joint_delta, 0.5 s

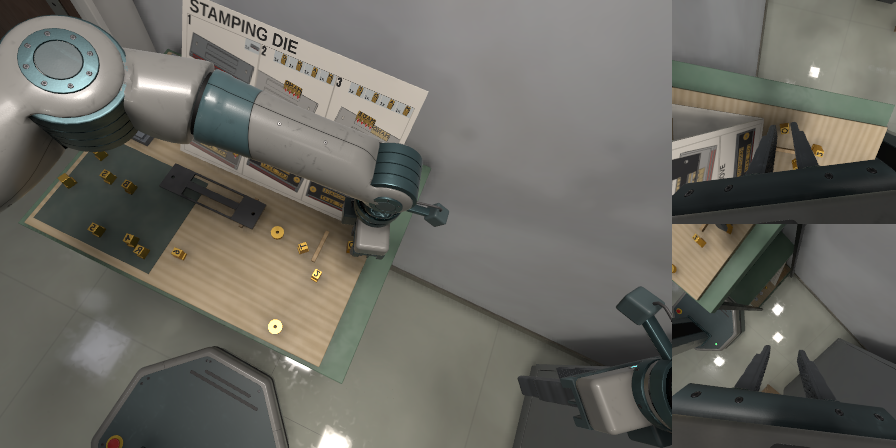R joints 99 74 -90 110 95 -97 -2, 511 -475 205, 0 1 -100, 61 -79 0, 50. L joints 92 -7 -106 69 98 -75 7, 611 -156 64, -1 0 -100, -93 -38 1, 26. Torso joints 735. Base. Camera 381 -155 717, 35 7 -94, 46 -88 10

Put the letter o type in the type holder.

L480496491494482514508500 B500500500
